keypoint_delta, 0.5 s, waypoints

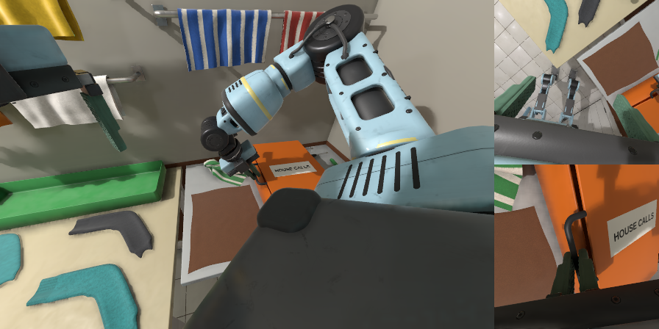R 27 387 405, 54 83 14, 81 -55 21, 8. L -213 120 143, 0 100 0, 58 0 81, 110. Base. Head -54 40. Camera 1298, 0 64 76, 100 0 0

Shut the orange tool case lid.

R499511501505496501498501500 L500500500 B500500500
